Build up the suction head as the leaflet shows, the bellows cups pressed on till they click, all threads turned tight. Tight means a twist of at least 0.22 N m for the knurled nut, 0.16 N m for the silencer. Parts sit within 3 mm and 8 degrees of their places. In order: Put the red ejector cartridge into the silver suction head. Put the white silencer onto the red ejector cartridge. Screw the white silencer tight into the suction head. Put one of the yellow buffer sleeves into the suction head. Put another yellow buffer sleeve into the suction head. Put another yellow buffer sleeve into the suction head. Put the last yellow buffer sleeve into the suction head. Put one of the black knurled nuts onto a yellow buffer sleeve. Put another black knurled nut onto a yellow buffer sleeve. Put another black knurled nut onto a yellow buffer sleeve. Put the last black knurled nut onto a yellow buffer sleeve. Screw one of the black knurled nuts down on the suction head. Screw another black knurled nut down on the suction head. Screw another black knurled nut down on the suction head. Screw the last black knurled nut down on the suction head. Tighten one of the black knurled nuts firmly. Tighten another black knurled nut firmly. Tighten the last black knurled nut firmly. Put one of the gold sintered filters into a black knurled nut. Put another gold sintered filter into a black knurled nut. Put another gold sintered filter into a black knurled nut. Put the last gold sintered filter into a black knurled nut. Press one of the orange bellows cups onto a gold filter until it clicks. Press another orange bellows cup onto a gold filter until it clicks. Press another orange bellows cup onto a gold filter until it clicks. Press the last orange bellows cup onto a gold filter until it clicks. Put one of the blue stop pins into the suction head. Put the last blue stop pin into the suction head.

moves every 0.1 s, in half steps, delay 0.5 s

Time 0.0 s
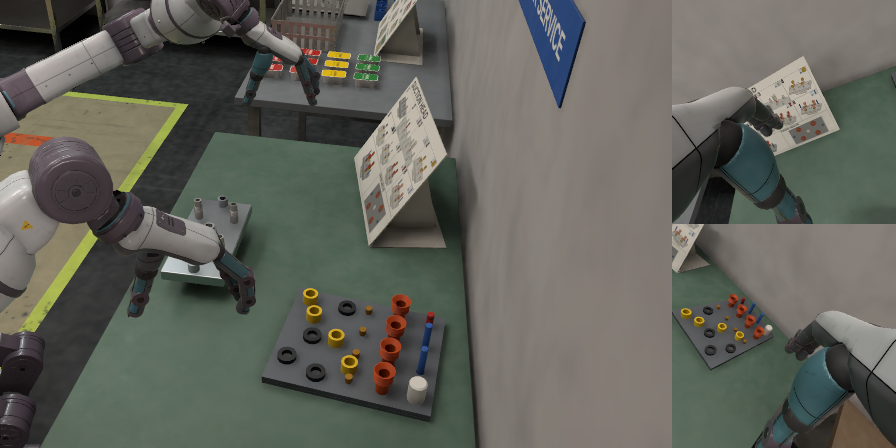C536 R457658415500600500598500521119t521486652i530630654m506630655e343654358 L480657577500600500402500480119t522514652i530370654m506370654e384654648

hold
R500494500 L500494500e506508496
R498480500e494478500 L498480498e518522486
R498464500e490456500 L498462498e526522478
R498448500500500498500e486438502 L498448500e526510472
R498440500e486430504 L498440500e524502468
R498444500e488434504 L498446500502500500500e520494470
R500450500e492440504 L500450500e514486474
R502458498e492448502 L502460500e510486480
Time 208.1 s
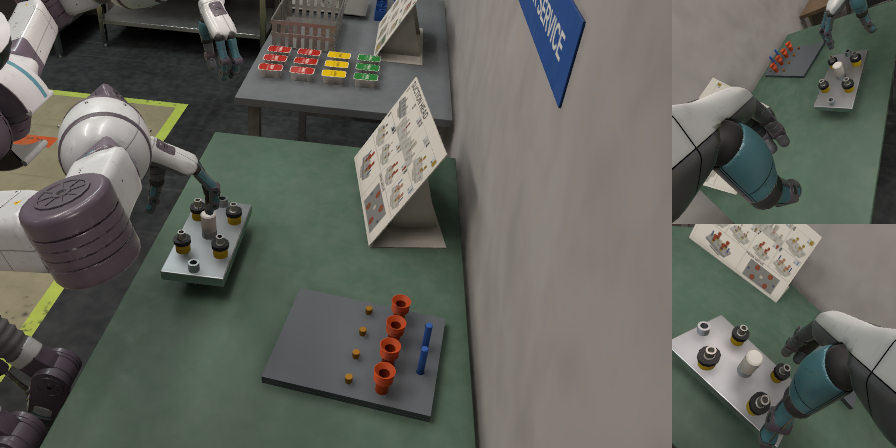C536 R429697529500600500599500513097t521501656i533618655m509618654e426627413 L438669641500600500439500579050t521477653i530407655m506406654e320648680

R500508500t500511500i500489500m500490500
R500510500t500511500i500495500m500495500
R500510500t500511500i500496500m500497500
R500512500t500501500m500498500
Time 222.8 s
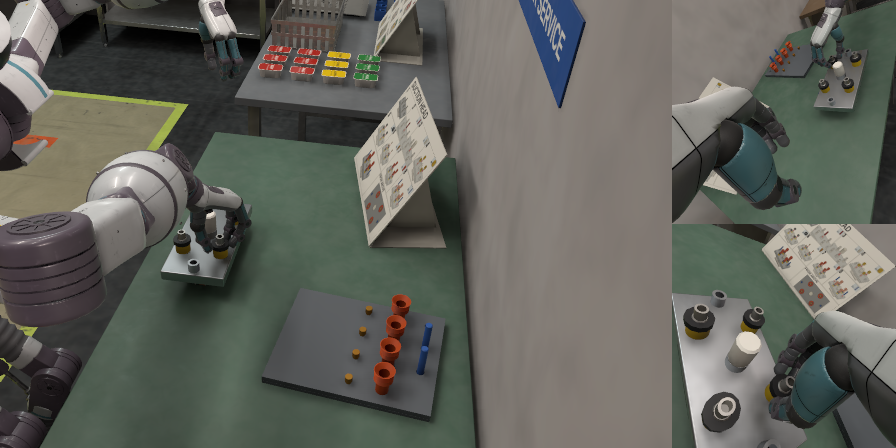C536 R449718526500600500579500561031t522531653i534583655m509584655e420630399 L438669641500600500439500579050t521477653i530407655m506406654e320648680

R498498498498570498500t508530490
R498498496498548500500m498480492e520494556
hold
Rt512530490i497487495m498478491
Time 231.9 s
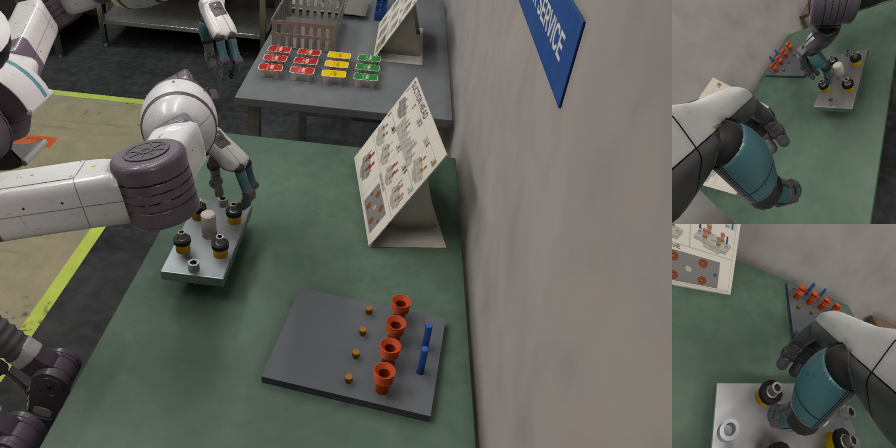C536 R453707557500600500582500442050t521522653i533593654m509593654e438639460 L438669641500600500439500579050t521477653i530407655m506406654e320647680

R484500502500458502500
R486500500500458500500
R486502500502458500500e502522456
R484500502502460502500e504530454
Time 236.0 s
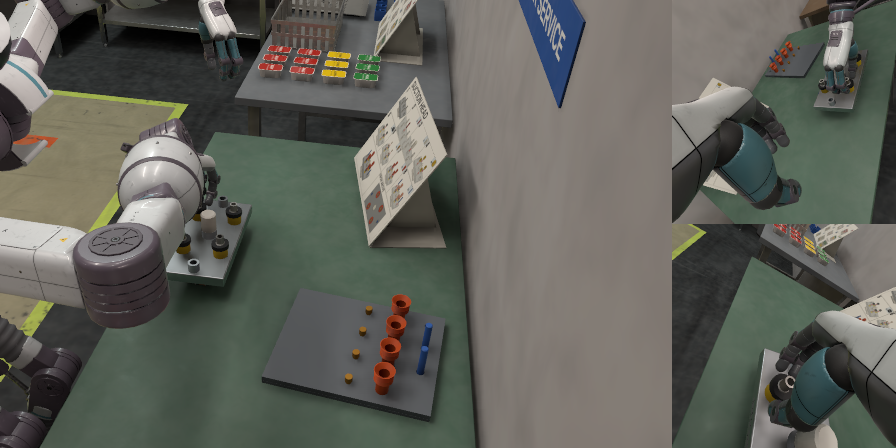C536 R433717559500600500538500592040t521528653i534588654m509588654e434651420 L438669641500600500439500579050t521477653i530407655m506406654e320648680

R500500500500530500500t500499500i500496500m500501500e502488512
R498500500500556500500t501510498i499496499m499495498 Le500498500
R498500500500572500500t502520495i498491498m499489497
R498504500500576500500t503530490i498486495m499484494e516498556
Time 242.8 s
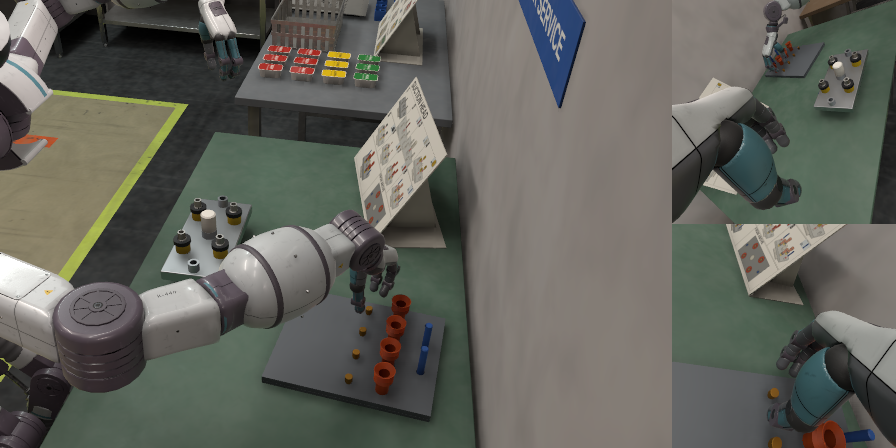C536 R530728498500600500561500580050t521523654i534593655m509593655e428666405 L438669641500600500439500579050t521477653i530407655m506406654e320647680

Rt500511500i500489500m500489500
Rt500505500i500494500m500495500
R500502500t500504500i500496500m500496500
R500508498t500502499i500498499m500498499
R500516498t500507498i500496499m500496499
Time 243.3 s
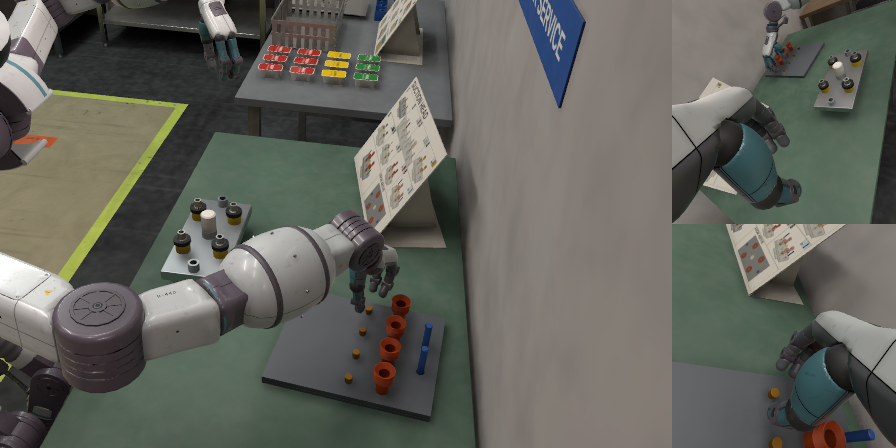C536 R530728498500600500561500579040t522528654i534588655m509588655e428666405 L438669641500600500439500579050t521477653i530407655m506406654e320647680

R500526498t500501500i500499500m500499500
R500530498t500503500i500498500m500499500
R500526498t500498501i500501501m500501501
R500518500i500501500m500501500
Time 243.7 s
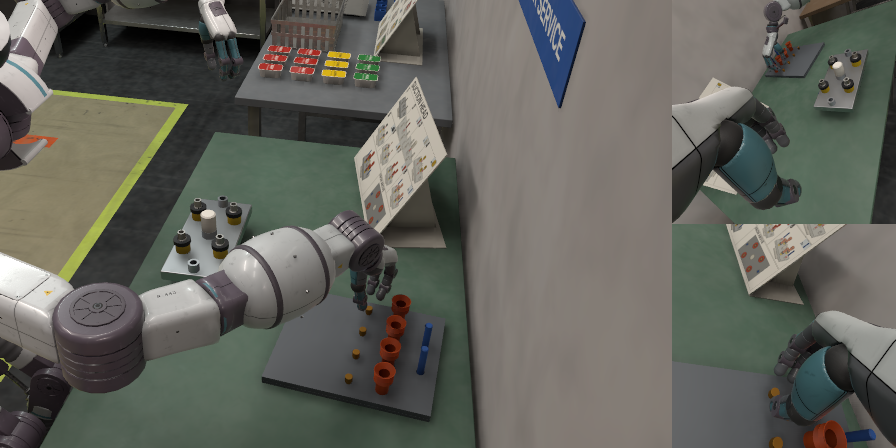C536 R530728498500600500561500579027t521534654i534581655m509582655e428666405 L438669641500600500439500579050t521477653i530407655m506406654e320647680

hold
hold
R500500500
hold
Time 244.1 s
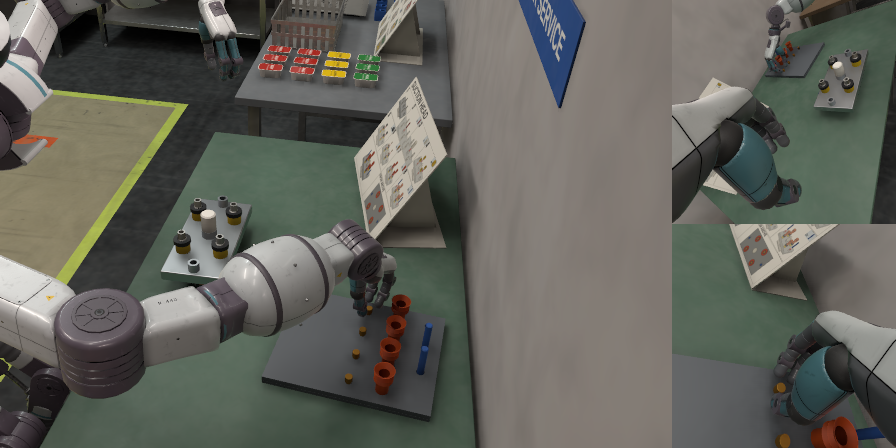C536 R530734497500600500561500579021t521537653i534579654m509580654e428670405 L438669641500600500439500579050t521477653i530407655m506406654e320647680

hold
Rt500504500i500497500m500497500
Rt500505500i500496500m500495500
Rt500505500i500495500
Rt500505500i500495500m500495500
Rt500504500i500495500m500495500
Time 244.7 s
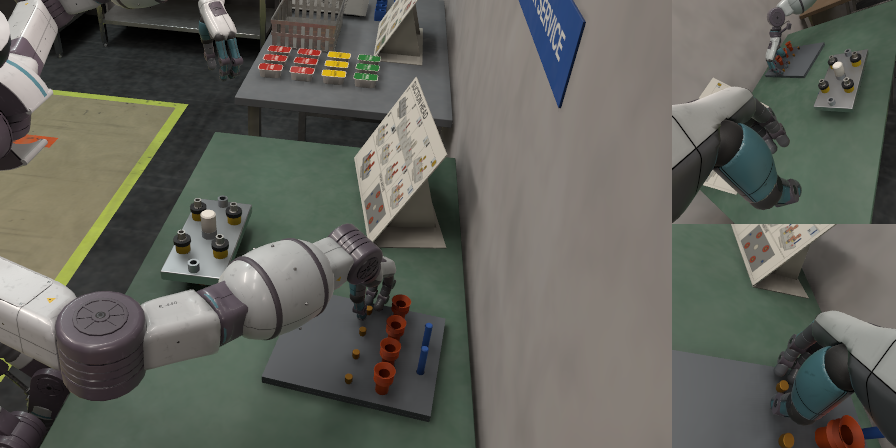C536 R530735497500600500561500579024t521536653i534580654m509580654e428670405 L438669641500600500439500579050t521477653i530407655m506406654e320647680

Rt500504500i500495500m500495500
Rt500504500i500495500m500495500
Rt499500500i500495500m499500500
Ri500497500m500501500
Rt500505498i499499499m500498499
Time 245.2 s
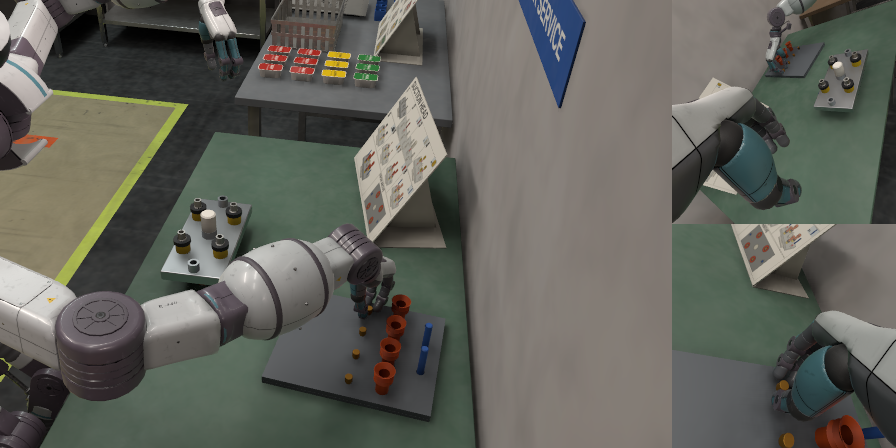C536 R530735497500600500561500579013t522541653i534575655m509575654e428670405 L438669641500600500439500579050t521477653i530407655m506406654e320647680

Rt501510497i499497498m500495498
hold
R500492500
R500478500
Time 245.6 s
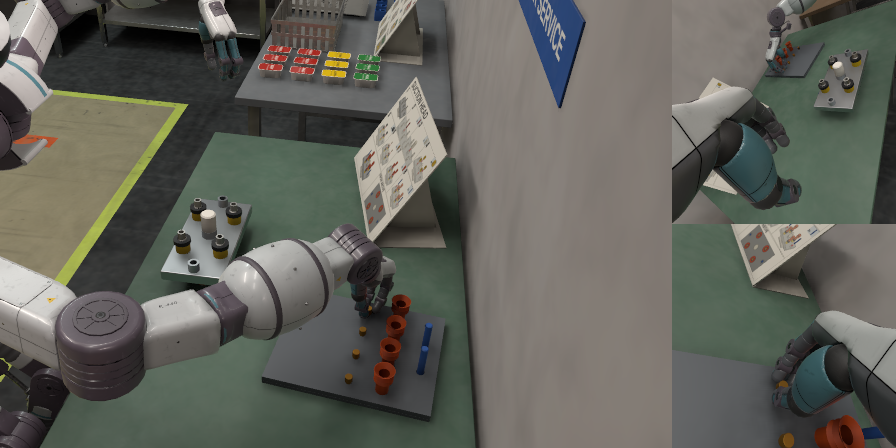C536 R530735497500600500561500579007t521543654i534569655m509572655e428670405 L438669641500600500439500579050t521477653i530407655m506406654e320647680

R494458502e500472494
R482442506e496462486
R462438514500508500500e488452474
R438450524500522502500e480448464
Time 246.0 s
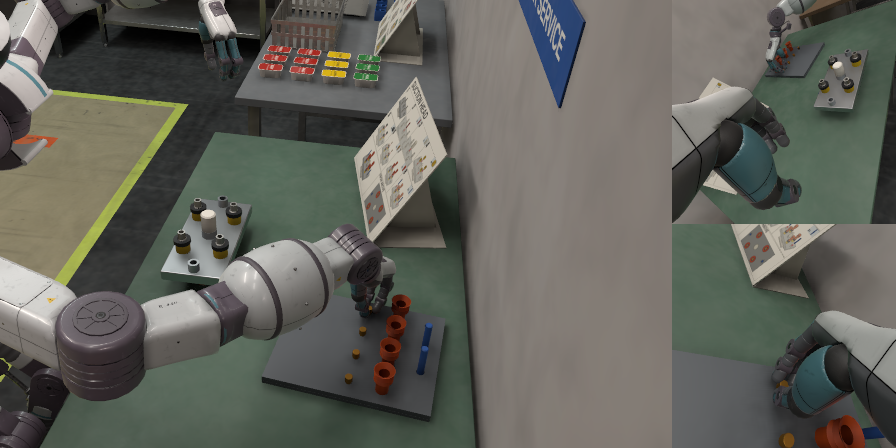C536 R530735497500600500561500579004t521546653i534569654m509571654e428670405 L438669641500600500439500579050t521477653i530407655m506406654e320647680

R418462530500532500500e478442462
R408466534500534500500t500509498i499496499m500495498e476440464
R402464536500534500500t501510497m500494497e476442468
R400464536502534502500i499495498e482446480
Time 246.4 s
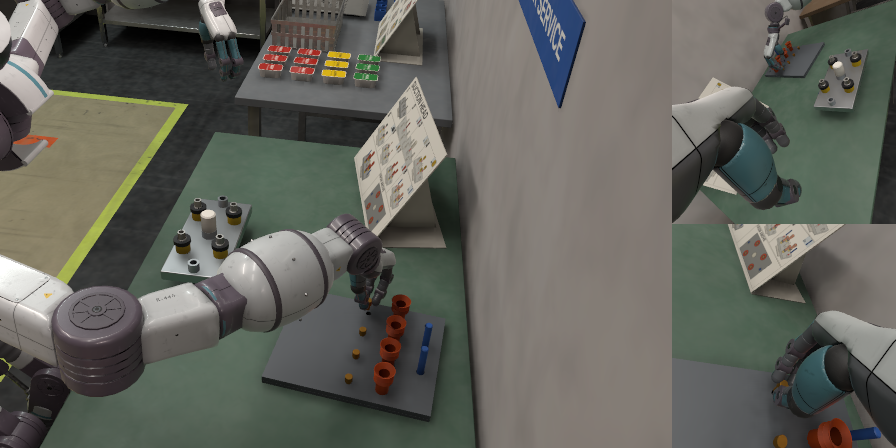C536 R529728498500600500561500579004t521546653i534569654m509571654e428666404 L438669641500600500439500579050t521477653i530407655m506406654e320648680

R402464536500534502500t501510497i499494498m499493497
R402462538500534502500
R402464538500534502500
R402464538500534502500e502458516
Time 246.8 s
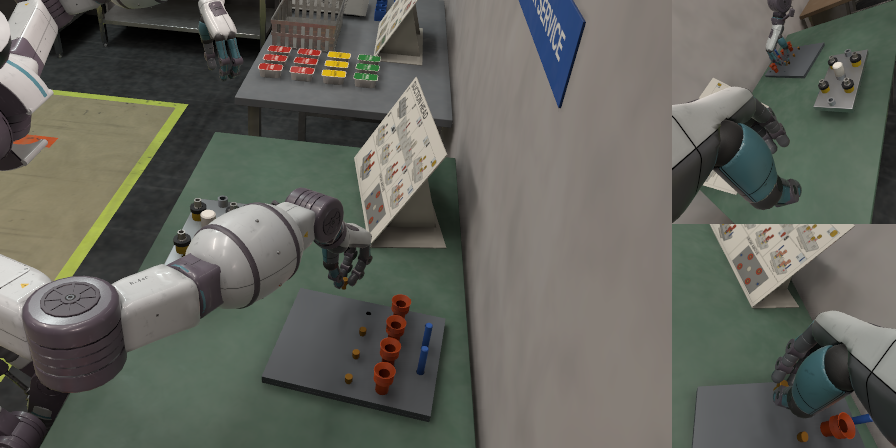C536 R514719503500600500574500567004t521546653i534569654m509571654e423655396 L438669641500600500439500579050t521477653i530407655m506406654e320648680

R402462538500534502500e506450528
R400462540498534500500
R400464538498534502500
R402464538498532502500e516452554
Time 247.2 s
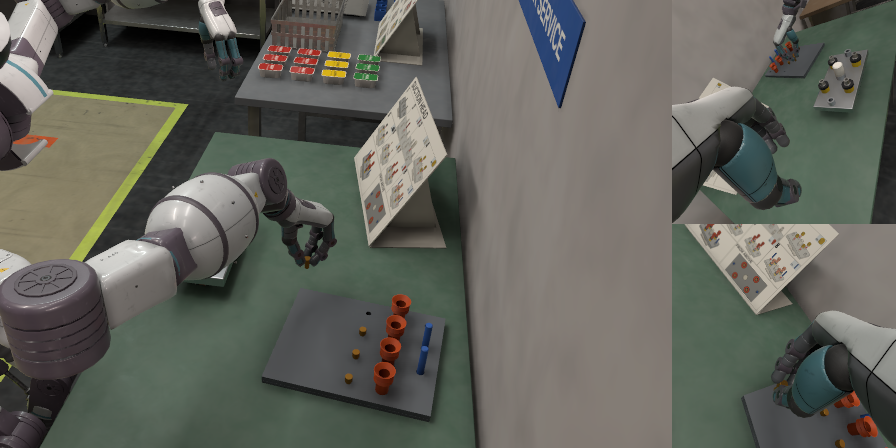C536 R491711511500600500590500545003t521546653i534568654m509570654e420644394 L438669641500600500439500579050t521477653i530407655m506406654e320648680

R410466534498532502500e516450558
R422472532498528502500e516456560
R440482526498522502500e514468552
R460496516498516502500
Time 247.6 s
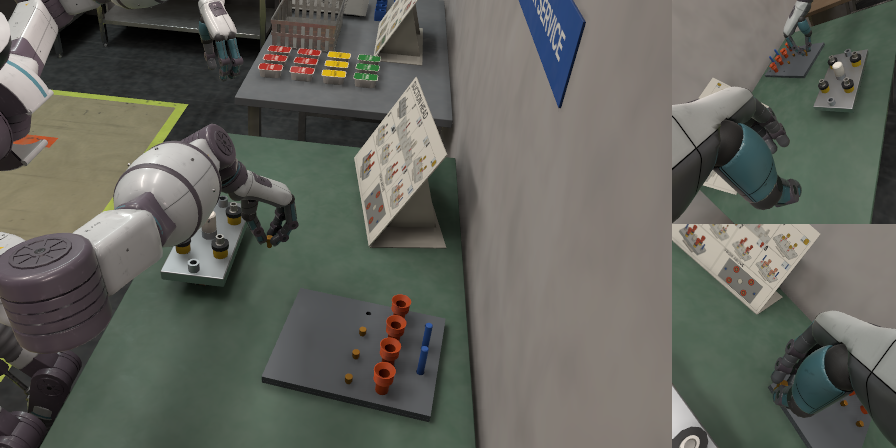C536 R474704517501600501597499525003t521546653i534568654m508570654e421637397 L438669641500600500439500579050t521477653i530407655m506406654e320648680

R474512510t500511497i499496499m500495498
R486528506
R492536504t499507498i499497499m500496499
R498534502
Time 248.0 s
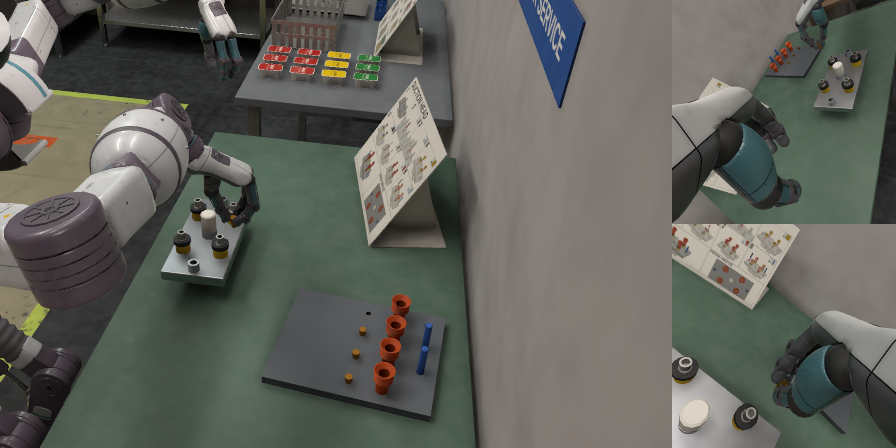C536 R456697524501600501600499503003t521546653i534568654m508570654e424628407 L438669641500600500439500579050t521477653i530407655m506406654e320648680

R500524500
R500512500m500495498
hold
hold
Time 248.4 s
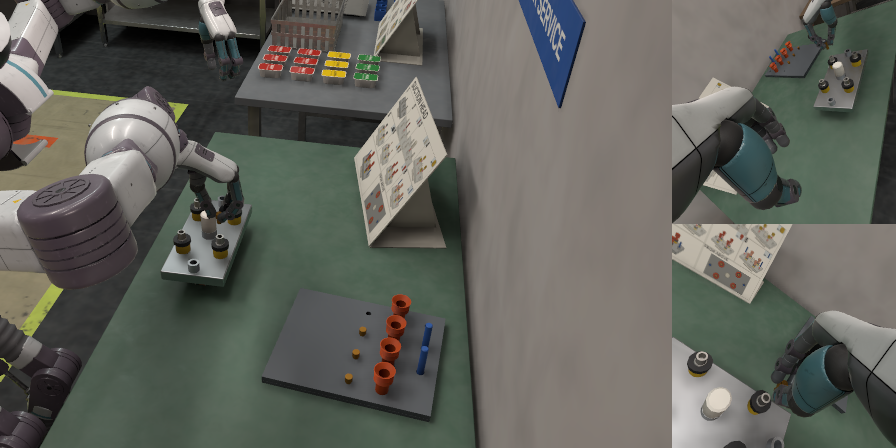C536 R449699526501600500600499496003t521546653i534568655m509570654e426627413 L438669641500600500439500579050t521477653i530407655m506406654e320648680

hold
R502504500
R504510498
R502514498
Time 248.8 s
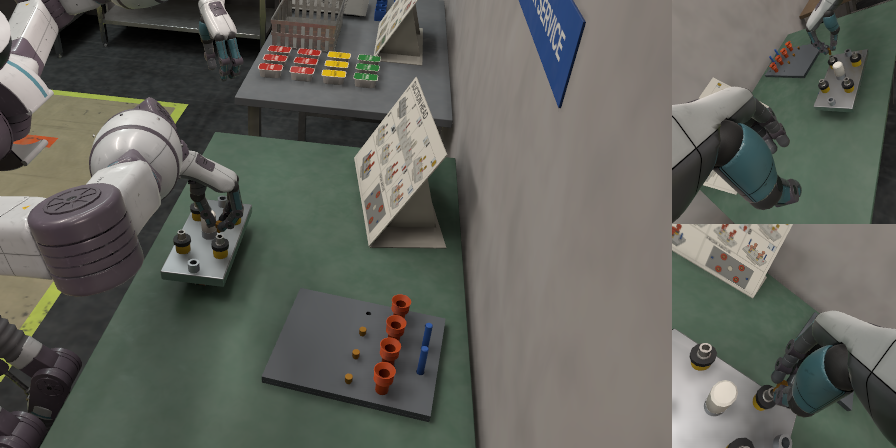C536 R449704526500600500600500496003t521546653i534568654m509571655e427630413 L438669641500600500439500579050t521477653i530407655m506406654e320648680

R500514498e500498502
R500512500e502502502
R500510500500502500500e502502504
R500508500
R500504500
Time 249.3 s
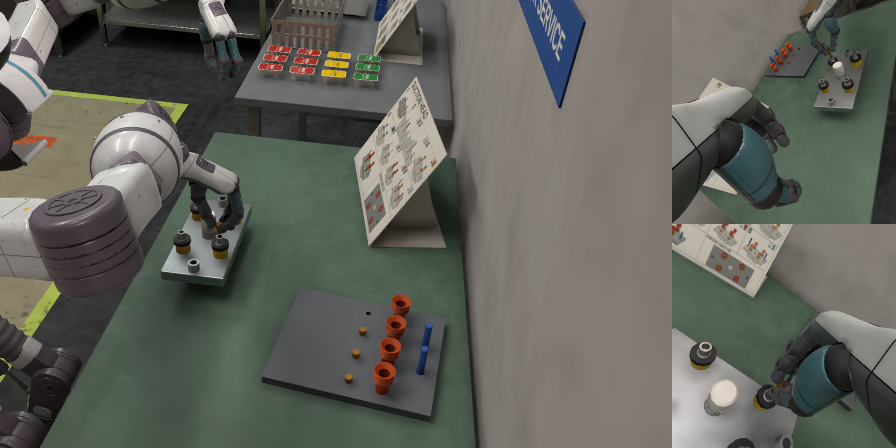C536 R449706526500600500600500496003t521546653i534568654m509571655e427631413 L438669641500600500439500579050t521477653i530407655m506406654e320648680

hold
hold
R500506500
R500512500
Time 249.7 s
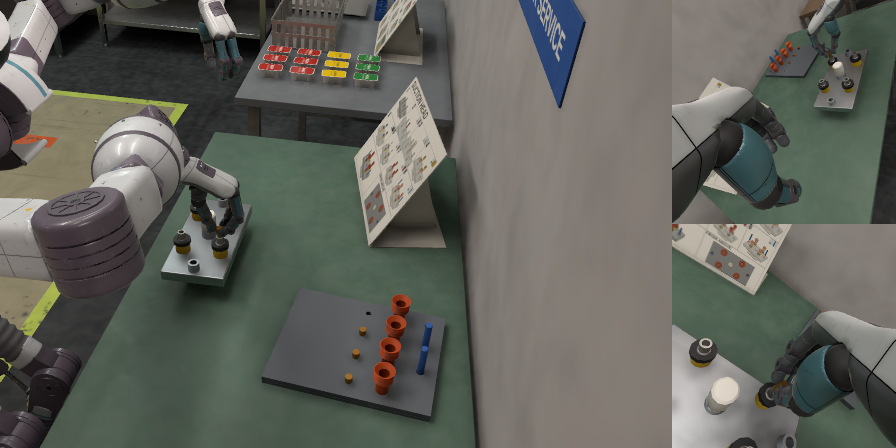C536 R449708526500600500600500496003t521546653i534568654m509571655e427631413 L438669641500600500439500579050t521477653i530407655m506406654e320647680

R500516500
R500512500
R500508500
hold
Rt500508497m500494497
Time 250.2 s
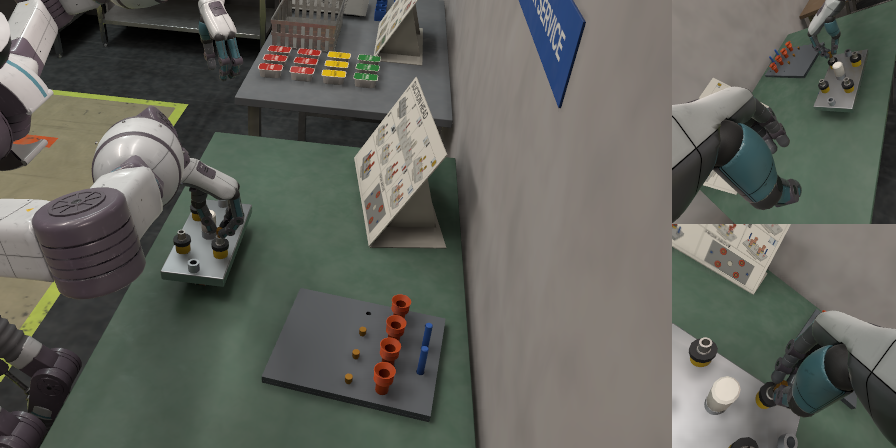C536 R449709526500600500600500495003t521546653i534568654m509571655e428632414 L438669641500600500439500579050t521477653i530407655m506406654e320648680

Rt501510497
R500502500t501511497i499496499m500493497
Rt500505499i499498500m500497499
R500500500t499500500i500501500m499500500
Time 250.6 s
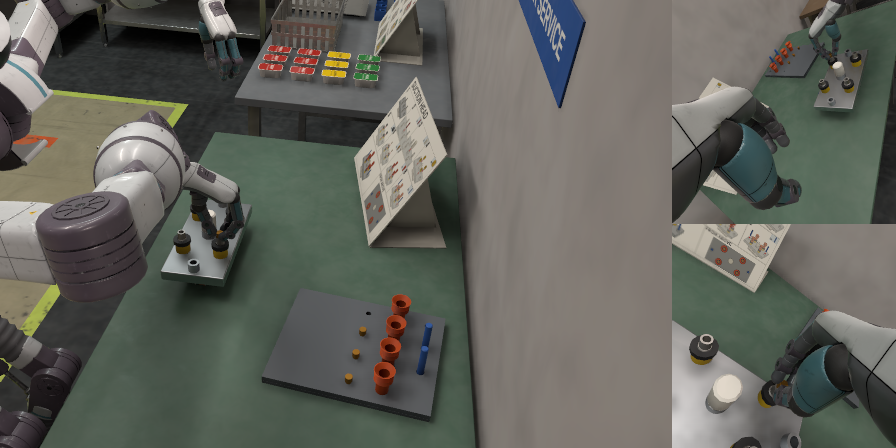C536 R449710526500600500600500496003t521546653i534568654m509570655e428633414 L438669641500600500439500579050t521477653i530407655m506406654e320648680

R500500500t500499500m500501500
Rm500501500
Rt500499500i500501500m500501500
Rt500499500i500502500m500502500
R500492500t500495500i500506500m500505500
R500478500t500491500i500511500m500510500
R506462496500498500500t500492500m500508500
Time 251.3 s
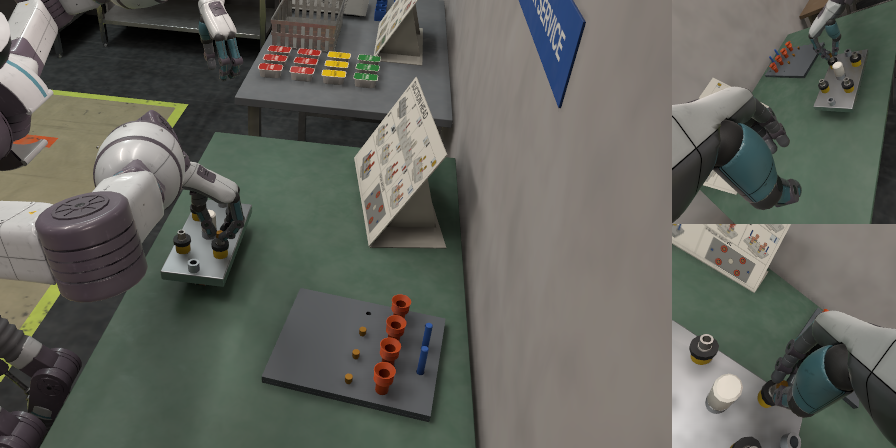C536 R449710526500600500600500496006t521544653i534569655m509571655e428633414 L438669641500600500439500579050t521477653i530407655m506406654e320648680

R518452490500494500500t501495500i500505500m500504500e482472476
R542464476500486500500
R568492460500476500500
R590518446500468500500e470536420
R598528440500464500500e468540420
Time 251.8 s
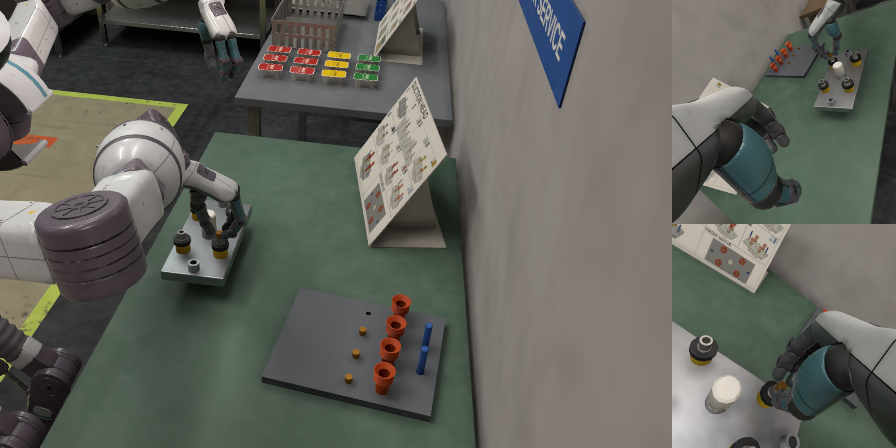C536 R449709526500600500600500496015t521540653i534575654m509577655e428632414 L438669641500600500439500579050t521477653i530407655m506406654e320648680

R600528440502464500500e468540428
R598528442502464500500e472544438
R598530442502464500500e476546448
R600528442502464500500e480540458
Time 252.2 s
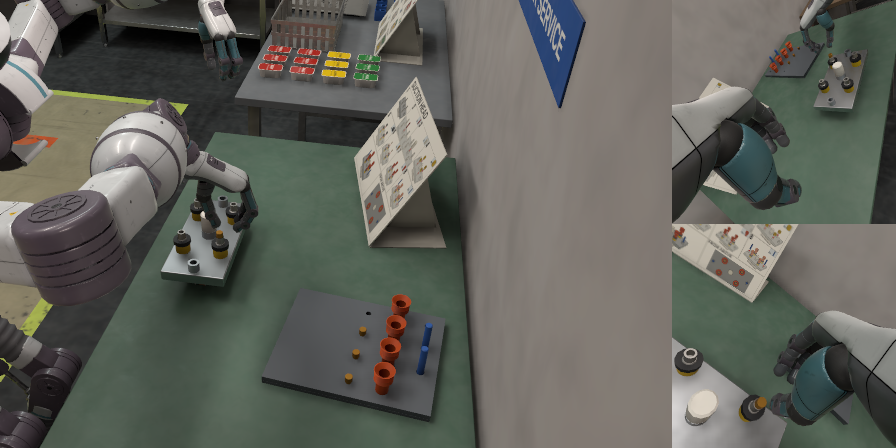C536 R457702522500600499600500505025t522535653i534580654m509581655e424631406 L437669641500600500439500579050t521477653i530407655m506406654e320648680

R600530440502466500500e488540472
R600528440502466498500e494538482
R598530442502464498500e502538494
R598530442502464498500
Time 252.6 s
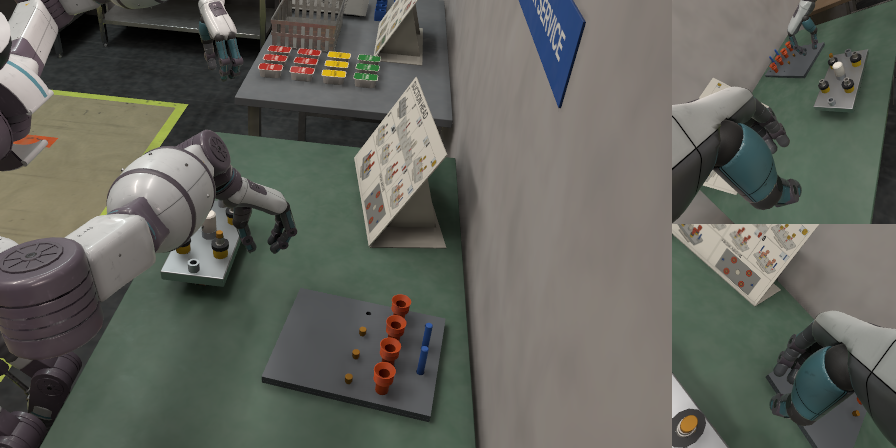C536 R476708511499600499596501529025t522535653i534580654m509581655e418638392 L438669641500600500439500579050t521477653i530407655m506406654e320648680

R600528442500466498500
R598532442500466500500
R586530450500468500500
R564530462500476500500e522542528
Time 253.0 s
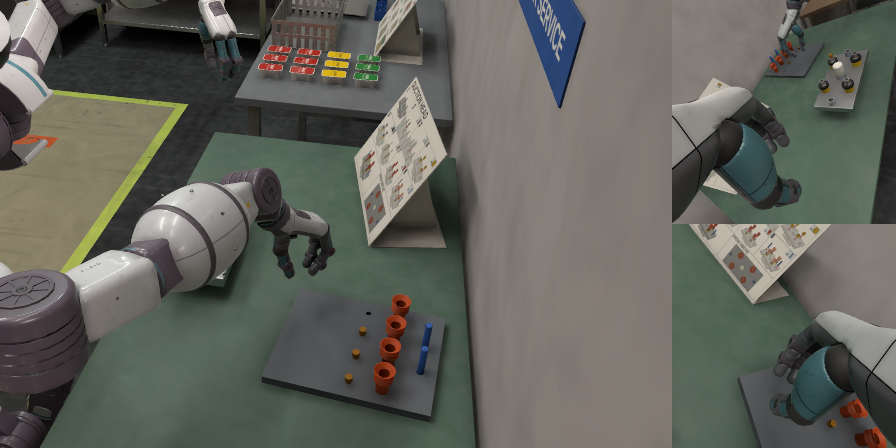C536 R496713499499600499585501552025t522535653i534580654m509581655e416646387 L438668641500600500439500579050t521477653i530407655m506406654e320648680

R540532478500486498500e512528518
R520532490500494498500e504522508
R508526494e500514502
hold
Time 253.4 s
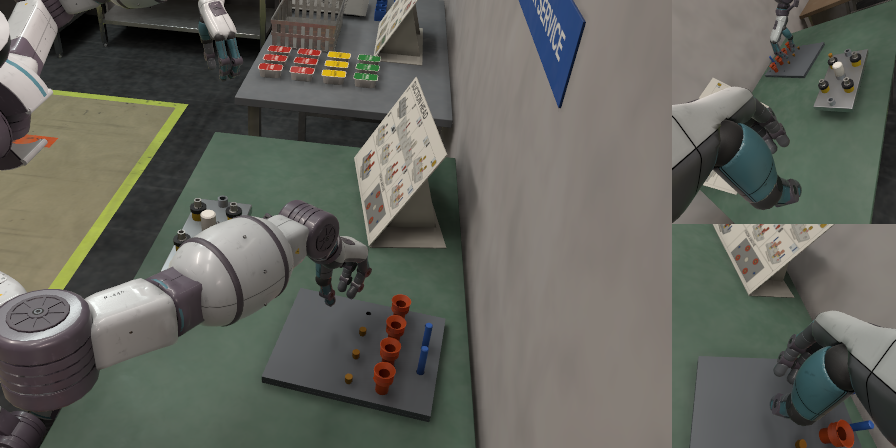C536 R516719488500600500570501571025t522535653i534580654m509581655e418655389 L438669641500600500439500579050t521477653i530407655m506406654e320647680

R500504500
hold
hold
R500510500
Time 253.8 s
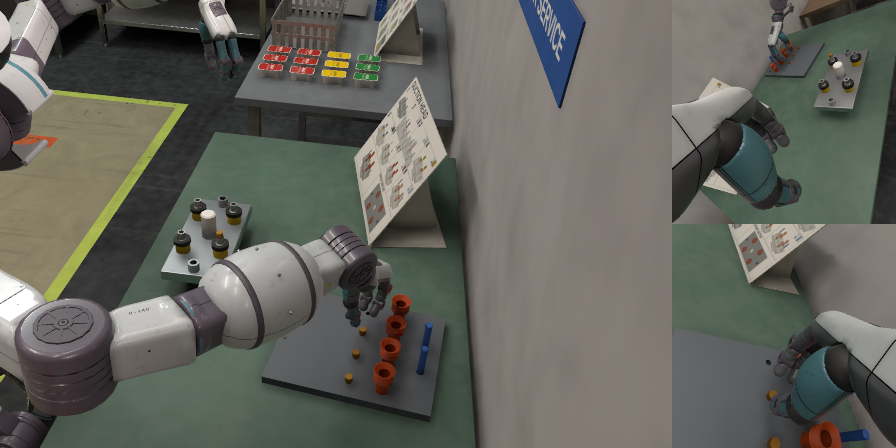C536 R526726482500600500561500579025t522535653i534580654m509581655e422664393 L438669641500600500439500579050t521477653i530407655m506406654e320648680

R500520498500498500500
R500530498
R502532498
R502528500
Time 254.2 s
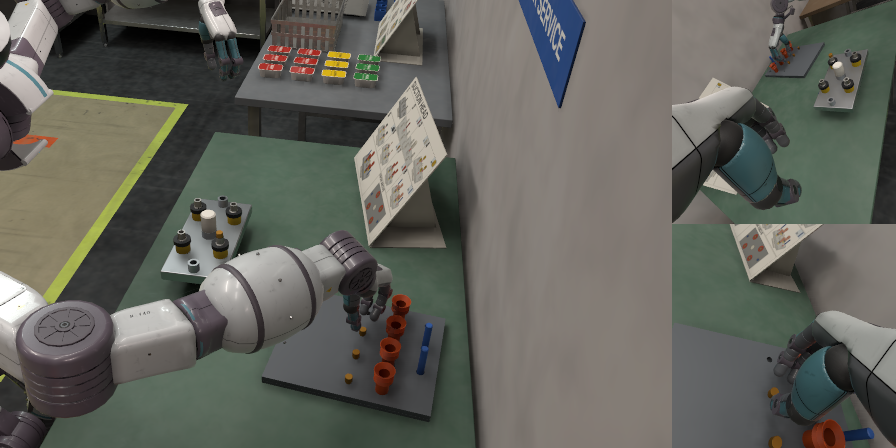C536 R526727482500600500561500579025t522535653i534580654m509581655e422664393 L438669641500600500439500579050t521477653i530407655m506406654e320648680

R500520500
R500510500
hold
R500500500
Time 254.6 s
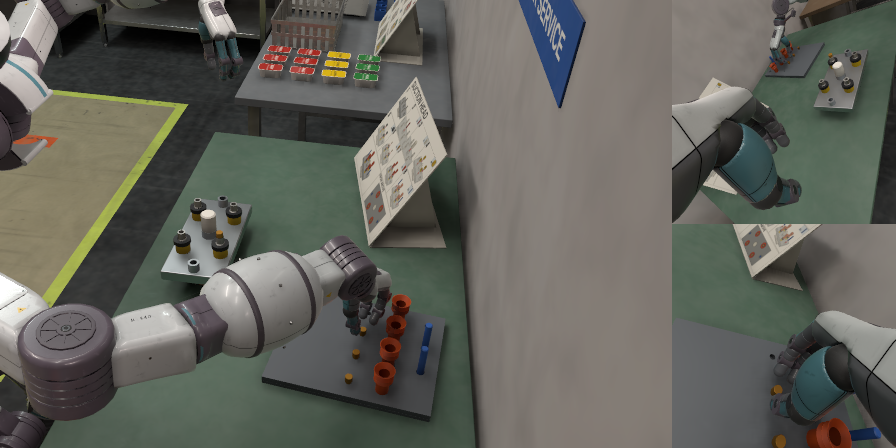C536 R526731482500600500560500580025t522535653i534580654m509581655e422666393 L438669641500600500439500579050t521477653i530407655m506406654e320648680

hold
hold
Rt500504500i500497500m500496500
R500498500t500506500i500495500m500495500
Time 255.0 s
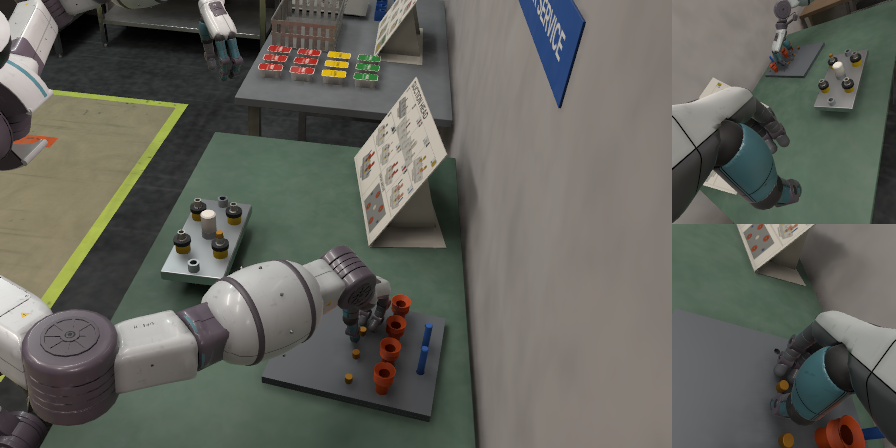C536 R526735482500600500560500580025t522535653i534580654m509581655e422668394 L438669641500600500439500579050t521477653i530407655m506406654e320648680

Rm500495500
R500498500t500505500i500495500m500495500
Rt500505500i500495500m500495500
Rt500505500i500495500m500495500
Rt500505500i500495500m500494500
Rt499500500i500495500m500497500
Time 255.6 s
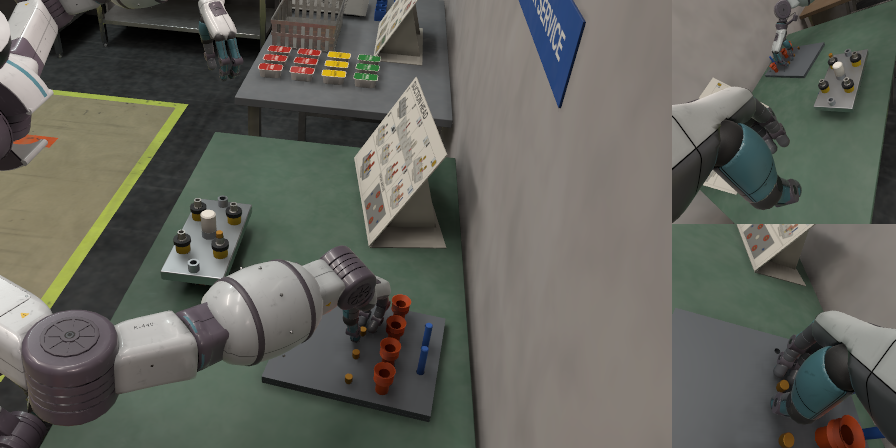C536 R526735482500600500560500580017t522539653i534577655m509577655e422668394 L438669641500600500439500579050t521477653i530407655m506406654e320648680

Rt500503499i499499500m500499499
Rt500508497i499498499m500498498
Rt501513496i499497498m500496497
Rt501512496i499495497m500495497
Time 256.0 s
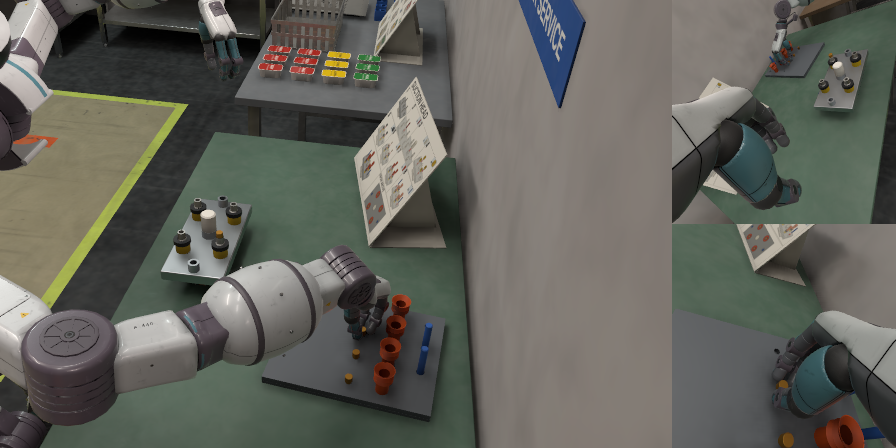C536 R526735482500600500560500580008t522544654i534572655m509572655e422668394 L438669641500600500439500579050t521477653i530407655m506406654e320648680

Ri499494498m499494498
hold
hold
Rm500495498
